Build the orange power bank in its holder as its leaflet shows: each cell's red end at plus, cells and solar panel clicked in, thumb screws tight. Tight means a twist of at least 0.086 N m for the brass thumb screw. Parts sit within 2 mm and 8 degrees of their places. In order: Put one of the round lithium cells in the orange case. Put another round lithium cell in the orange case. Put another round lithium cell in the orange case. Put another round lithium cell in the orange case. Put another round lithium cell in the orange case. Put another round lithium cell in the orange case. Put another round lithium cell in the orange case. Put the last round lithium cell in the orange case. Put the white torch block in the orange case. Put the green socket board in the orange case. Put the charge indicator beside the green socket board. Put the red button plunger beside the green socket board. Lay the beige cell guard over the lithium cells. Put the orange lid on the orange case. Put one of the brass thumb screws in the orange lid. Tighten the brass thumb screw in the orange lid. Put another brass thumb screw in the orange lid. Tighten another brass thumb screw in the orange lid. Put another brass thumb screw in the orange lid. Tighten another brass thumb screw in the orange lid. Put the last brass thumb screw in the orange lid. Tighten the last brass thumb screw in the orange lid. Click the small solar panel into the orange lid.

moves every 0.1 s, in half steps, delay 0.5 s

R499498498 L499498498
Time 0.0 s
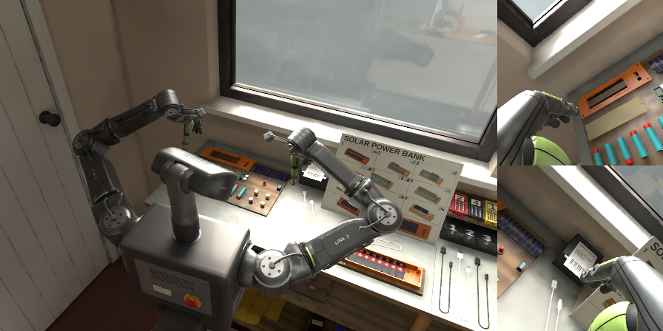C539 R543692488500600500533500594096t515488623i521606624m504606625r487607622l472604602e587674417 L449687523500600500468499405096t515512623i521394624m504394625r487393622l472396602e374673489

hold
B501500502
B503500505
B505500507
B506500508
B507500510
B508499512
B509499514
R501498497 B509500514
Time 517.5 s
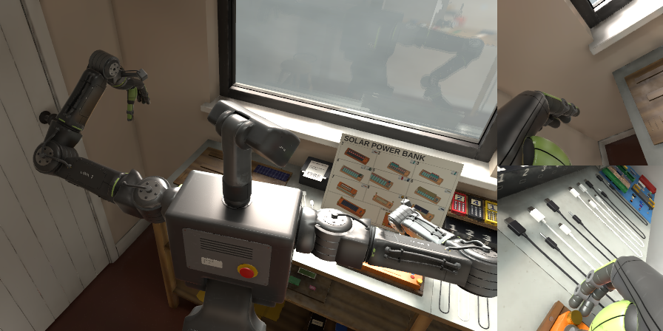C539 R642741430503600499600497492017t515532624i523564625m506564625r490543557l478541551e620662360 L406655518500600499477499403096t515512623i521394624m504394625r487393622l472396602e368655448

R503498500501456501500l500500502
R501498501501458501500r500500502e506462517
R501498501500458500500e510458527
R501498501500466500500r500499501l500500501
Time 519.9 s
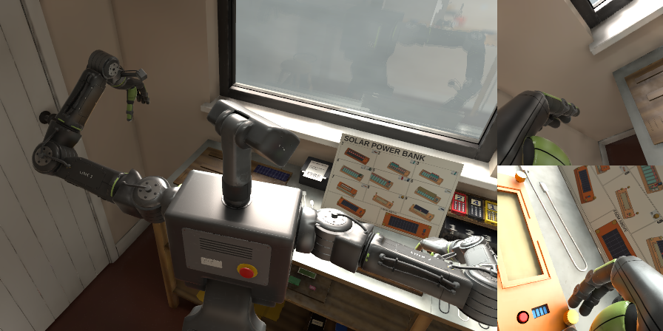C539 R643741430501600502453499588019t515530624i524565625m506564625r490540566l479538559e619662358 L406655518500600499477499403096t515512623i521394624m504394625r487393622l472396602e368655448

R497500503496426499500
R500500500497472500500
hold
R500500497i500499500
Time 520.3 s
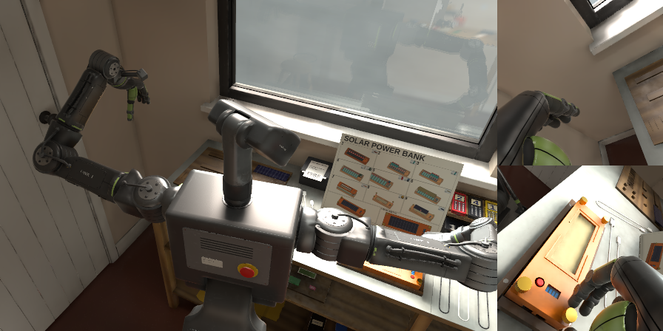C539 R643741431499600501402499521019t515530624i524565625m506564625r490540566l479538559e626664381 L407655518500600499477499403096t515512623i521394624m504394625r487393622l472396602e368655448

hold
Ri500498500
hold
R499500499
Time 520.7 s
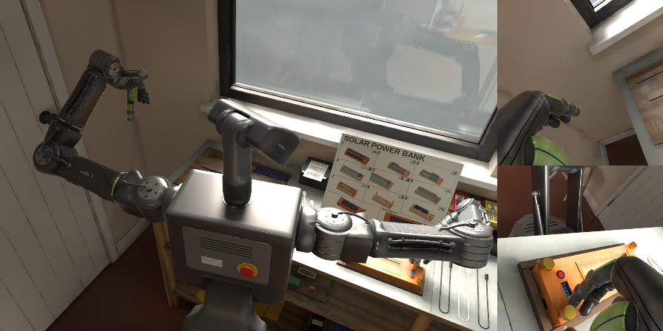C539 R642741432498600499403498478020t515530624i524565625m506564625r490540566l479538559e627665388 L406655519500600499477499403096t515512623i521394624m504394625r487393622l472396602e368655448

Re500510494 Le499500501
hold
Re497512494
R499498501
Re499514496 Le499502501
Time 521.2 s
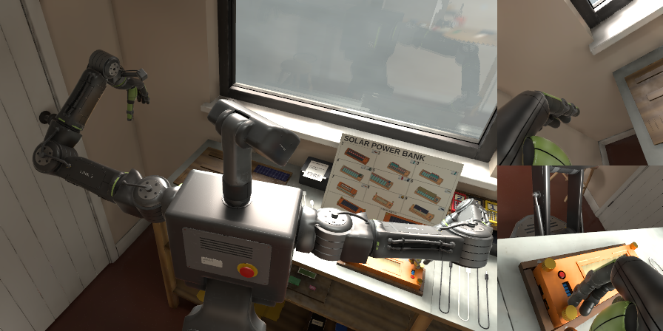C539 R642741432499600499403498478019t515530624i524565626m506564625r490540566l479538559e627665388 L406655518500600499477499403096t515512623i521394624m504394625r487393622l472396602e368655448

Le499494496
Ri499498499e497512497
R500498500i500500499
Re497518494
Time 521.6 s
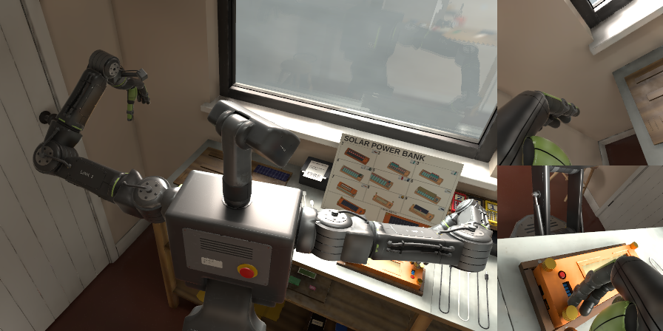C539 R642741432499600499402499478019t515530624i524564626m506564625r490540566l479538559e627667387 L407655518500600499477499403096t515512623i521394624m504394625r487393622l472396602e368655448

hold
R499500499i500499500e496516493
R500498500e496518493
Re497520497
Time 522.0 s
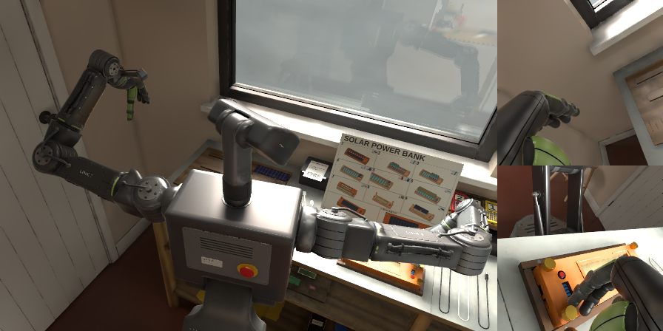C539 R642741432499600498403499478019t515530624i523564625m506564625r490540566l479538559e626670386 L407655518500600499477499403096t515512623i521394624m504394625r487393622l472396602e368655448

hold
R499498499e497520497
Re494526494
Ri500500501e494526497
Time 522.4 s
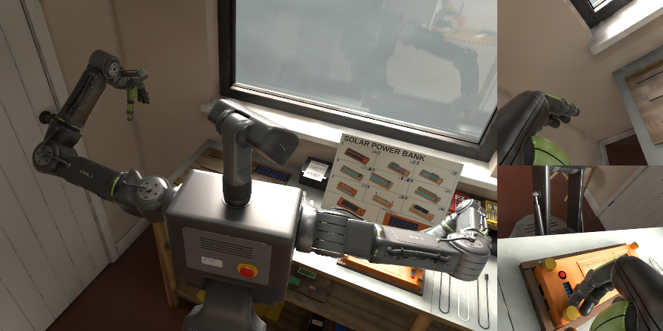C539 R642741432499600498403499477019t515530624i524564625m506564625r490540566l479538559e626673385 L407655518500600499477499403096t515512623i521394624m504394625r487393622l472396602e368654448

Re493528499
Re491530497
R500500497i500500499e492534500
Re489540503
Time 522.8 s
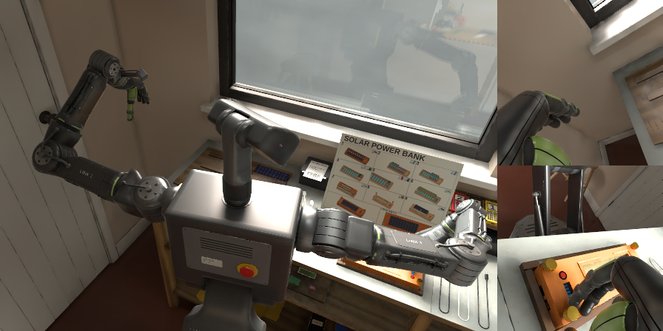C539 R642741432499600498403499477019t515530624i524564625m506564625r490540566l479538559e625677384 L407655518500600499477499403096t515512623i521394624m504394625r487393622l472396602e368654448

R499498496499502501500t500504500i500493499m500496500e489534503
R498498490499504501500i500496500e494516497
R498498490499506501500t500504500i500496500m500496500
Rt500504500i500502500m500496500
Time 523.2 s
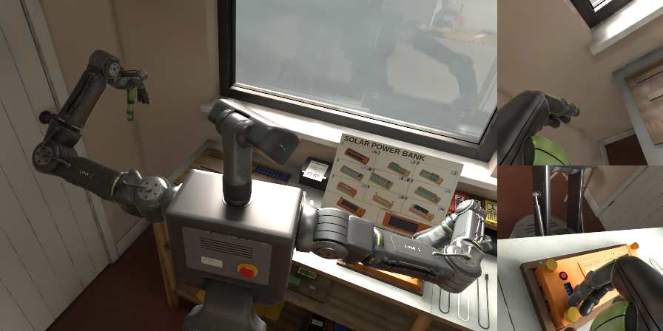C539 R642741432499600499403499477019t515530624i524564626m506564625r490540566l479538559e623684384 L407655518500600499477499403096t515512623i521394624m504394625r487393622l472396602e368655448

R499498499500504500500t500499500i500503500m500496500
Rt501503499i499499500m500499500
R501500499500522500500t501510497i499494499m500497498r500500498l500501499
R503500497500556500500t502516495i499491498m500495497r500500497l501501497
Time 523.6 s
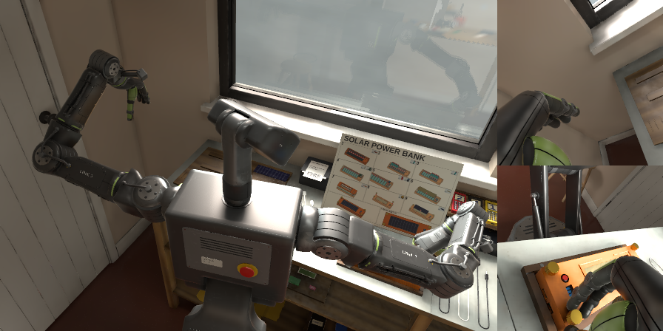C539 R642741430498600498402498480012t515533624i524560625m506560625r490540566l479538559e622688383 L407655518500600499477499403096t515512623i521394624m504394625r487393622l472396602e368654448

R500500494500578500500
R500498494500586500500t503515495i499493498m500492497r500500497l501501497
R500498494501588501500t503517494i498492497m499491496r500500497
R500498494501590501500t503517493m499490495l500500498
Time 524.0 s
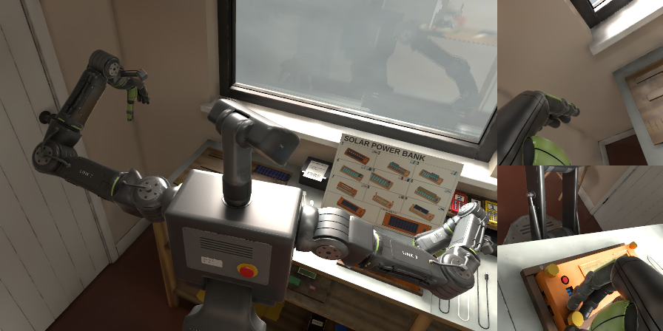C539 R642741431498600498401498488010t515534624i523560625m506559625r490540566l478539559e622688382 L406655518500600499477499403096t515512623i521394624m504394625r487393622l472396602e368654448

R501496493500592500500t503518493i498490496m499489495r500500497l500500498
R501496493499592499500l500500498
R500496494499590499500
R501496496501590499500t503516494i497489496m500488494r500501498l500501498
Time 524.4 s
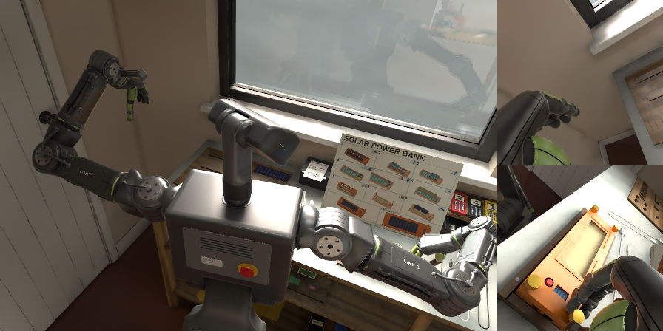C539 R642742430498600500411498546007t514537624i524558625m506559625r490540562l479540555e618690368 L406655518500600499477499403096t515512623i521394624m504394625r487393622l472396602e368654448

R503496494501592499500
R504494496500592497500
R504492499500590497500t500514495i497486495r499501498l500501499
R503492500500590497500
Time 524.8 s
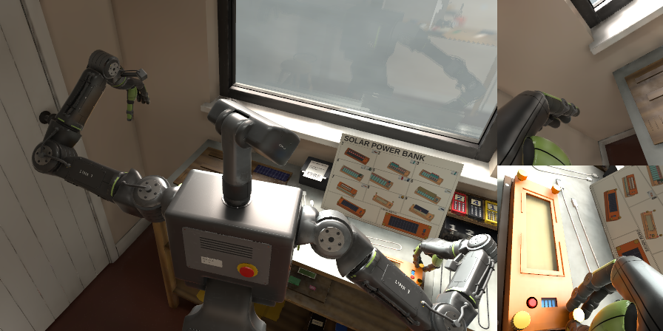C539 R642742430498600501460499592006t515538623i524559625m505560625r490540559l479540553e605700354 L406655518500600499477499403096t515512623i521394624m504394625r487393622l472396602e368654448

R503492503501590499500i497483494m500496499r499501499
R503492506501590499500t498515494m500499500r500501499e473550530
R503492506500590497500e482556550
R503492506500592497500e495552562
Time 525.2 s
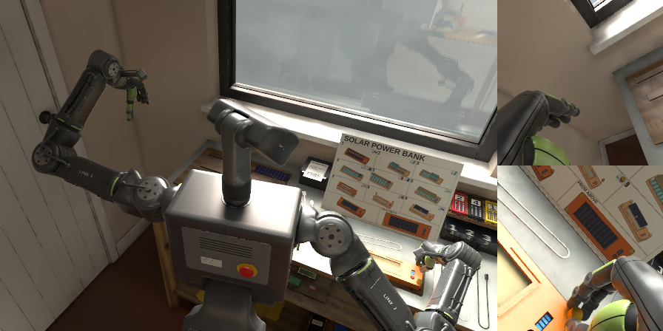C539 R641742430500600501526499596004t517539623i524562626m506554623r490541557l478541551e594706345 L406655518500600499477499403096t515512623i521394624m504394625r487393622l472396602e368654448

R503492506500576497500
R504492504500544497500t499517493m501500500
hold
hold
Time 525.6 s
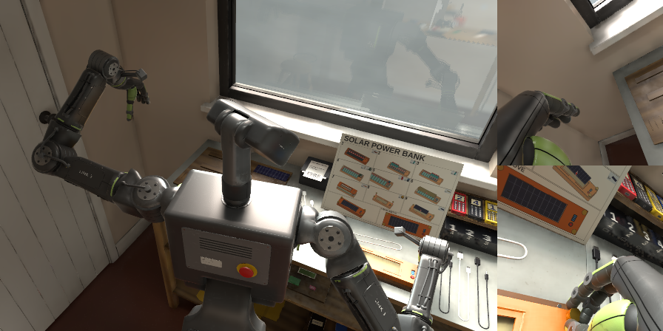C539 R641742430502600501581498558004t516538624i525560626m505552622r490543556l478542551e587716350 L406655518500600499477499403096t515512623i521394624m504394625r487393622l472396602e368654448

R504496501500518500500m500501501
R504498501500532500500
R503498500500524500500
hold
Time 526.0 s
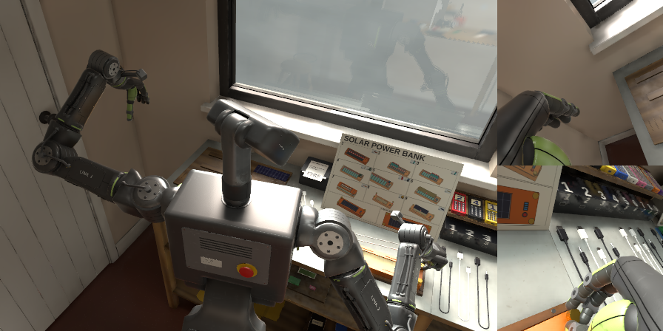C539 R641741430503600500597497526004t516537624i525560626m506552622r490543556l478542551e587721358 L406655518500600499477499403096t515512623i521394624m504394625r487393622l472396602e368654448

hold
hold
R503496500499518499500
R501496501499532499500
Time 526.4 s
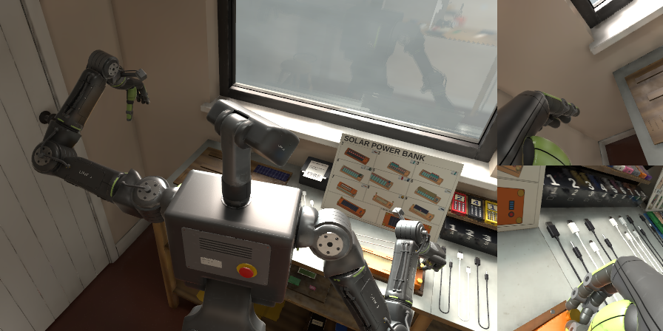C539 R641741431503600500599498511004t515537624i525560626m505552623r490543556l478542551e587723362 L406655518500600499477499403096t515512623i521394624m504394625r487393622l472396602e368654448

R503496500500524500500
R503496500
R503496500i496484493m501502501
hold
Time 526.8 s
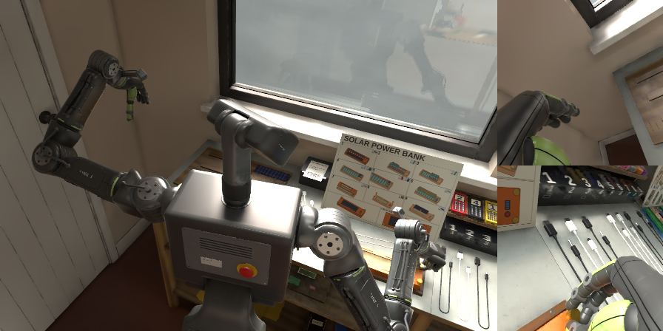C539 R641741431503600500600497506004t515538624i525560626m505552623r490543556l478542551e588724364 L406655518500600499477499403096t515512623i521394624m504394625r487393622l472396602e368654448

R503496500499504499500
R503496500499518499500i497486494
R503496500500530500500
R503496500500522500500e507502521
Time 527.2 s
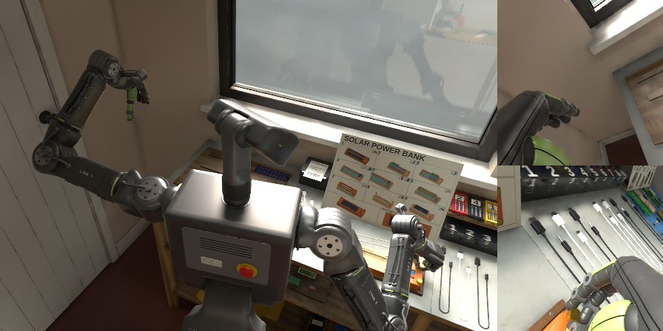C539 R641741431502600499600498495004t515538623i525560626m506553623r490543556l478542551e588725367 L406655518500600499477499403096t515512623i521394624m504394625r487393622l472396602e368654448

Ri496484493
hold
hold
R503496500499518499500i497485494
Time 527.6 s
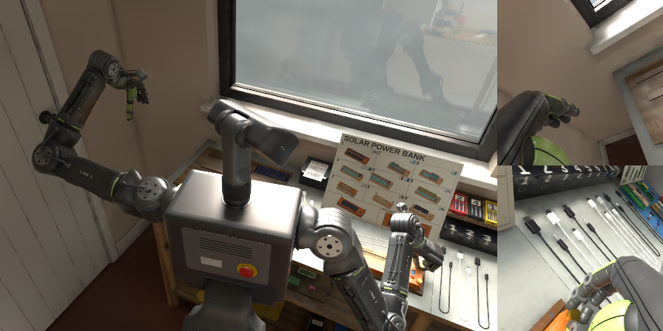C539 R641741431502600499599497483004t515538623i525560625m506553623r490543556l478542551e588726371 L406655518500600499477499403096t515512623i521394624m504394625r487393622l472396602e368654448

R503496500499534499500
R503496500501524499500m501503502
Ri496483493
R503496500500502500500
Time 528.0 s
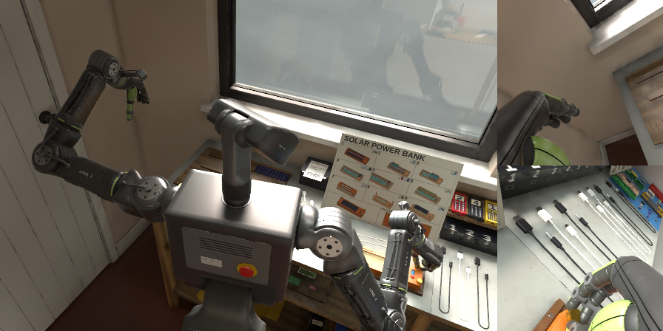C539 R641741431502600499598497480004t515538623i524560625m506553623r490543556l478542551e589726371 L406655518500600499477499403096t515512623i521394624m504394625r487393622l472396602e368654448

hold
hold
R506494500500510497500e448542567
R504496499499520499500e427552600
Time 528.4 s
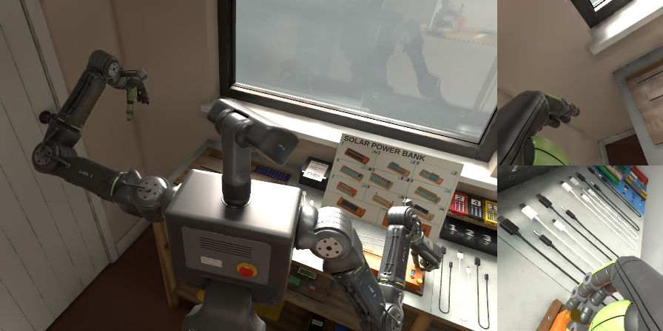C539 R641741431503600499593497465004t515538623i525560625m506554623r490543556l478542551e589727376 L406655519500600499477499403096t515512623i521394624m504394625r487393622l472396602e368654448

R500498500500524500500e446532592
R500498500500518500500e471512555
hold
Rt504518493
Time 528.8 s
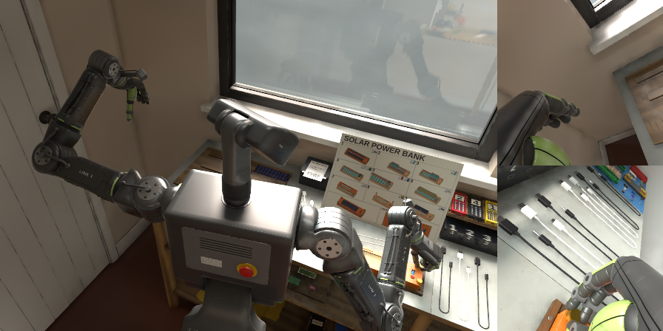C539 R641741431503600499592497462005t514536624i524559625m506553623r490543556l478542551e585731382 L406655518500600499477499403096t515512623i521394624m504394625r487393622l472396602e368654448

hold
hold
R501498499500512500500t505518493m500499500e488504530
R501496499500528500500t505512497i497489496m500501501e472504571
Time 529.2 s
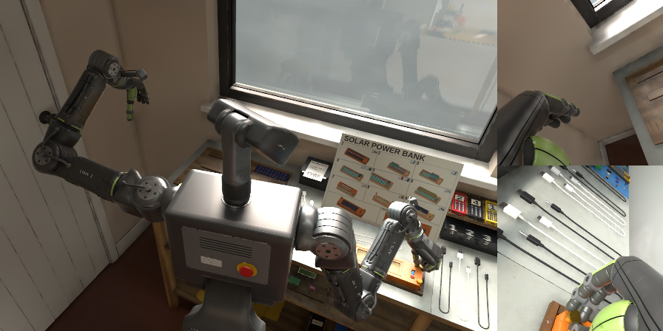C539 R641741431503600498587497450005t512537623i524559625m506555624r490543556l478542551e577735394 L406655519500600499477499403096t515512623i521394624m504394625r487393622l472396602e368654448

R500496500500528500500t506513496m500501500e475502568
hold
R500498500500504500500t505512496
hold
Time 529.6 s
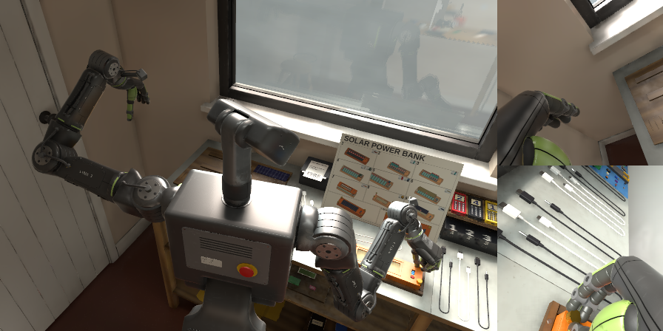C539 R641741431503600498585497447005t512537623i524558625m506555624r490543556l478542551e575735397 L406655518500600499477499403096t515512623i521394624m504394625r487393622l472396602e368654448

Rt505512496
R501498499500510500500e493498521
R501498499500526500500e485492552
R500498500500528500500
